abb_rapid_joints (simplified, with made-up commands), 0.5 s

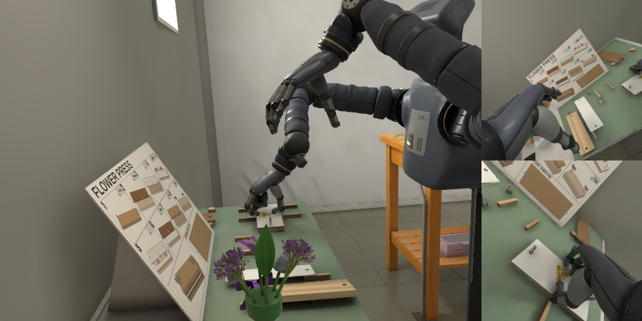R joints 103 20 -117 106 55 -60 92, 540 -8 22, 0 0 -100, 99 17 0, 19, tips 16 23 106, 17 71 107, 6 44 68, -9 41 60, -21 40 55. L joints 114 68 -71 115 88 -98 46, 456 301 321, 0 0 -100, -100 0 0, 96, tips 15 12 123, 21 -106 124, 4 -106 125, -13 -107 122, -28 -104 102. Torso joints 641. Base. Camera 546 1054 423, 5 -98 -21, -100 -3 -8
T_ROB_R: MoveAbsJ [102.9,19.6,-116.7,105.9,54.9,-60.0,92.1], v10, fine, tool0;
T_ROB_R: g_MoveTo 19.4;
T_ROB_R: Set_thumb [16.2,23.1,105.8];
T_ROB_R: Set_index [16.9,71.2,106.6];
T_ROB_R: Set_middle [5.9,43.8,67.6];
T_ROB_R: Set_ring [-9.5,41.1,60.3];
T_ROB_R: Set_little [-21.1,40.3,54.5];
T_ROB_L: MoveAbsJ [113.7,67.9,-70.8,115.2,88.3,-98.2,46.3], v10, fine, tool0;
T_ROB_L: g_MoveTo 96.0;
T_ROB_L: Set_thumb [15.1,12.0,123.1];
T_ROB_L: Set_index [21.1,-105.7,124.2];
T_ROB_L: Set_middle [4.0,-106.2,125.3];
T_ROB_L: Set_ring [-12.5,-106.9,121.5];
T_ROB_L: Set_little [-28.1,-104.4,102.2];
Set_torso [641.2];
Set_base [0.0,0.0,0.0];

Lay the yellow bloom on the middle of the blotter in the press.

T_ROB_R: MoveAbsJ [103.9,20.0,-115.9,106.2,56.7,-60.6,90.9], v30, fine, tool0;
T_ROB_R: g_MoveTo 15.3;
T_ROB_R: Set_thumb [16.8,26.2,106.1];
T_ROB_R: Set_index [16.8,69.6,106.8];
T_ROB_R: Set_middle [5.9,43.8,67.9];
T_ROB_R: Set_ring [-9.5,41.3,60.2];
T_ROB_R: Set_little [-20.8,39.8,54.7];
